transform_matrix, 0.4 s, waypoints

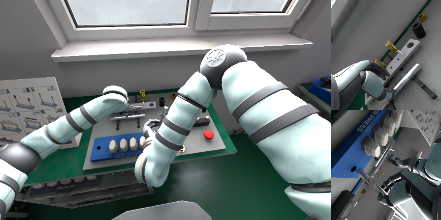R 438 -49 124, 65 -66 -38, 71 71 0, 11, tips 13 27 104, 20 51 105, 5 51 105. L 575 96 71, 0 7 -100, -100 0 0, 35, tips 13 -16 105, 20 -63 106, 5 -63 105. Base. Head -9 41. Camera 150 -13 551, 64 -12 -76, -16 -99 2
right matrix: -0.264 0.708 0.655 0.438 0.267 0.706 -0.656 -0.049 -0.927 0.002 -0.376 0.124; gripper: 0.011; thumb: 0.013 0.027 0.104; index: 0.020 0.051 0.105; middle: 0.005 0.051 0.105
left matrix: -0.002 -1.000 0.005 0.575 -0.998 0.003 0.069 0.096 -0.069 -0.004 -0.998 0.071; gripper: 0.035; thumb: 0.013 -0.016 0.105; index: 0.020 -0.063 0.106; middle: 0.005 -0.063 0.105
base: 0.000 0.000 0.000
head: -0.161 0.715

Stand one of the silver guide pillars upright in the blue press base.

right matrix: -0.264 0.708 0.655 0.439 0.267 0.706 -0.656 -0.048 -0.927 0.002 -0.376 0.124; gripper: 0.000; thumb: 0.014 0.043 0.098; index: 0.018 0.042 0.102; middle: 0.004 0.044 0.102
left matrix: -0.002 -1.000 0.005 0.575 -0.998 0.003 0.069 0.096 -0.069 -0.005 -0.998 0.071; gripper: 0.034; index: 0.020 -0.064 0.105
